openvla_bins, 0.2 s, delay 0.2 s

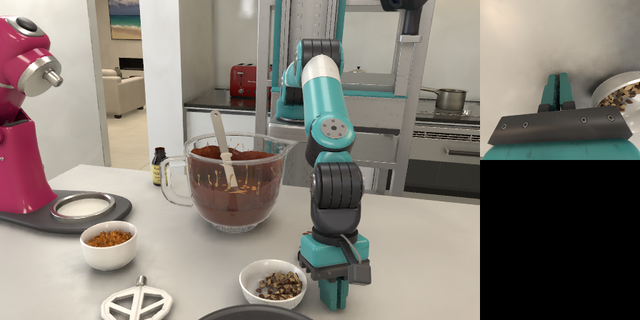R 149 221 610, 2 98 21, -96 8 -26, 5. Camera 418, 1 -95 -32

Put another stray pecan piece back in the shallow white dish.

128 117 124 128 128 128 20
